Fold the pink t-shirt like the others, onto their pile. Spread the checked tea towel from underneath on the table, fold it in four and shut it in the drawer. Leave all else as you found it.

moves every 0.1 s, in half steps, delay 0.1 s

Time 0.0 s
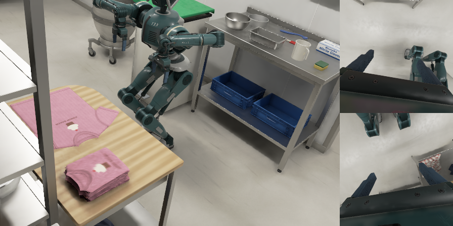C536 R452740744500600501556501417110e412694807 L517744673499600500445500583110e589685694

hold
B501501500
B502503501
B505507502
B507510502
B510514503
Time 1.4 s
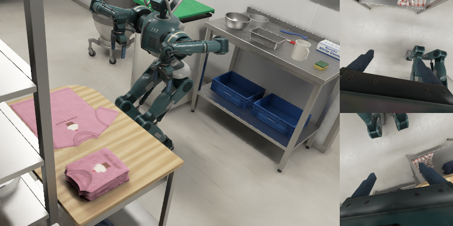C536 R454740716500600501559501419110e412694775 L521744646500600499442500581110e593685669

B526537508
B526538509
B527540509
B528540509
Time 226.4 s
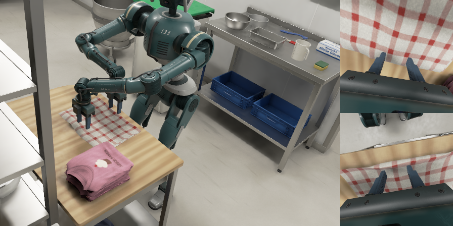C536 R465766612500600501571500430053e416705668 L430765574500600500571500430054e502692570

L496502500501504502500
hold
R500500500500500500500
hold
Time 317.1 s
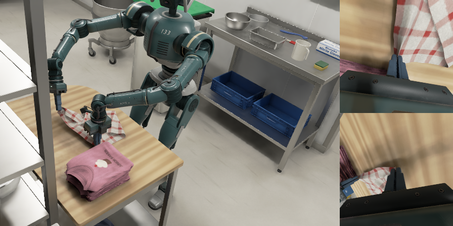C536 R400757591517588455442546567002e404690688 L453762544497600496572505569002e528686550

R512442510498502505500e489470523 L513446512495500504500
R517446517498502505500 L516450513495500504500
R520448520498500507500 L516452513496500506500
R525448521498500507500 L516454513496500506500
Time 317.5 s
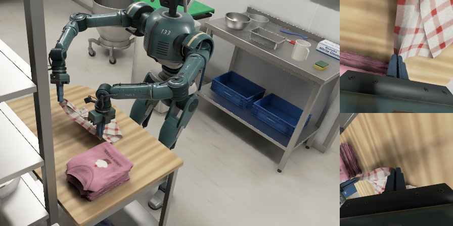C536 R403745593513588454440544567002e402684694 L456751547493600493572510569002e534680547

R526452524498500505500 L516456515495500504500
R527454526498500505500 L515456516495500504500
R526452524496500506500 L515456516494500507500
R526452522496500508500 L516456513494500507500
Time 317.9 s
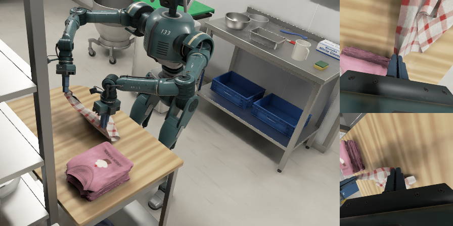C536 R409735598508588452439542567002e401679700 L459741550489599489571515569002e540676545

R523450521496500508500 L515454511494500507500
R520448518496502508500e499470520 L511450511494500507500
R516446515496502508500 L510448509494500507500e518468497
R512442510495500510500 L507444508492500507500e516468498
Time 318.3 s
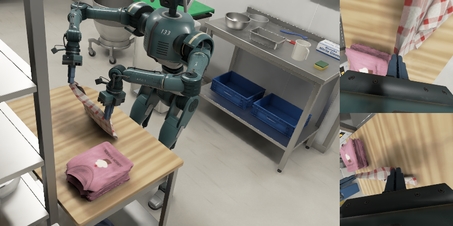C536 R413724602502586450437540566002e400673705 L461731553484597485570522568002e544671544

R507440508495500510500 L507442506492500507500
R506438504496502512500 L504440505491502510500
R504440505494502513500 L503442503491500510500
R505440502492502514500 L503440503489500511500
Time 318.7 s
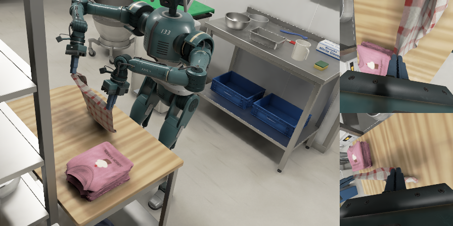C536 R415711604495584447434537565002e401668707 L463718554477595479569531566002e548665544

R503440503492502514500 L503438503489500511500
R503438503493504515500 L503438503488500513500
R503438503493504515500 L503440501488500513500
R503438503492502514500 L503438501489500511500e514472503
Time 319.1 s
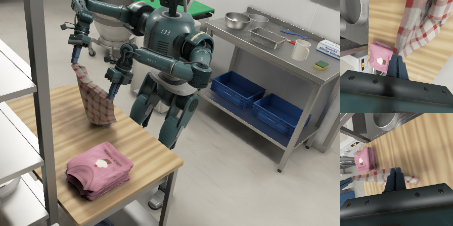C536 R415697605484580442431533565002e401663708 L464704554468590470565544562002e551661544

R503438501492502514500 L501438502489500511500e512472504
R501438502492502514500 L501438502488500513500e513470506
R502438499492502514500 L500438500488500513500e512476504
R499438498492502514500 L499438496489500511500
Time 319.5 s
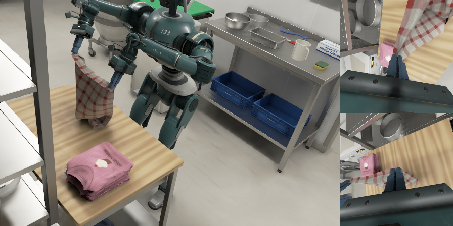C536 R416685605476575438429531564002e402658708 L464692555462585463561553559002e554655545

R496438495492504514500 L496440495489500511500
R491438493490504514500 L490440491488500513500
R488438490490502514500 L487436488488500513500
R484442487492502512500e508474493 L484440487489500511500
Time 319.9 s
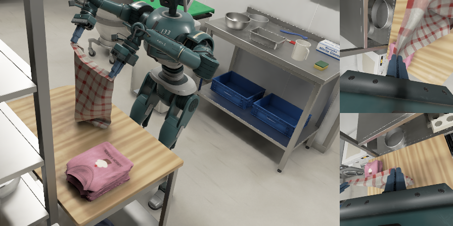C536 R414670603467567434428527564002e403654706 L462677553454577456556564553002e555651546

R481440484492502512500 L481440484489500511500
R480440480490502512500 L478444481490500512500e496480508
R479444478490502512500 L476444477490500512500
R477446479492502512500 L476446477489500511500
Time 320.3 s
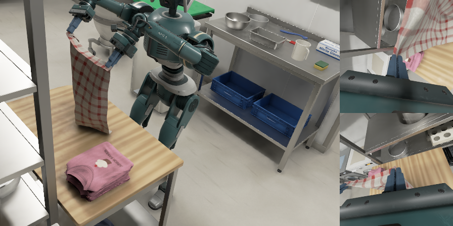C536 R410659600461560430427525563002e404649704 L459666550449571451551571549002e553647548

R474446478492502512500 L474446476489500511500
R474446476492502512500 L473448474490500512500
R473448474491502510500 L473450474490500512500
R477458479493502509500 L477458479491500510500
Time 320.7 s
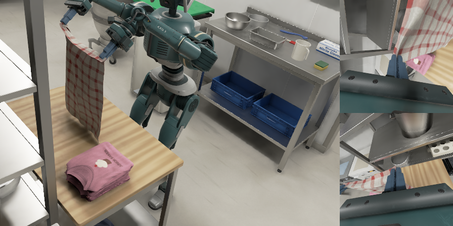C536 R405648595455553428426523563002e406646700 L453655544444563446545578544002e551645549

R484472485 L484470485
R491484493497500503500 L491484493497500503500
hold
hold
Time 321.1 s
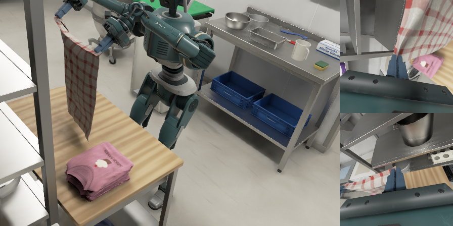C536 R402643592453549426425522562002e406645699 L450650542441559444542581541002e549644549

hold
hold
hold
hold
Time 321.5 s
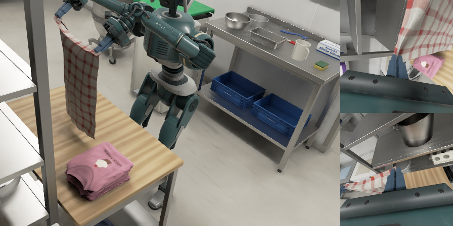C536 R402643592453549426425523562002e406645699 L450650542441559444542581541002e549644549

hold
hold
hold
hold
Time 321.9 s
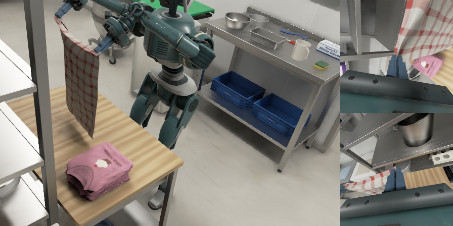C536 R402643592453549426425523562002e406645699 L450650542441559444542581541002e549644549

hold
hold
hold
hold
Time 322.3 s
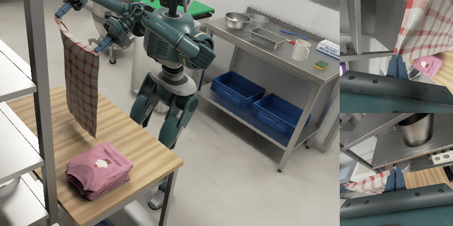C536 R402643592453549426425523562002e406645699 L450650542441559444542581541002e549644549

hold
hold
hold
hold
